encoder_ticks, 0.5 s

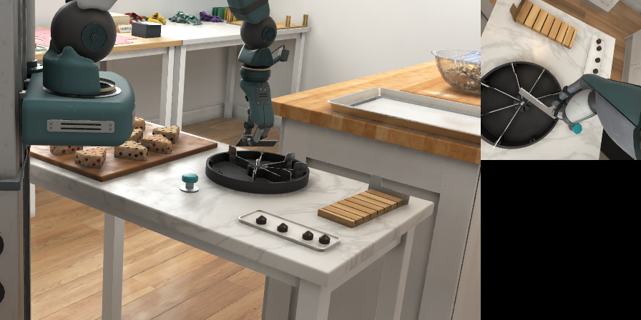R joints -20 24 127 28 95, 420 166 121, -15 58 -80, 21 -77 -60, 0, tips 15 41 123, 24 53 124, 6 54 124. Torso joints 670. Base. Camera 56 -1306 534, 22 93 -30, 98 -21 8
1819,2319,3496,2371,3130,0,15,41,123,24,53,124,6,54,124,670,0,0,2048

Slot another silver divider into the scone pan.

1802,2355,3543,2291,3053,0,16,55,118,22,46,121,5,47,121,670,0,0,2048
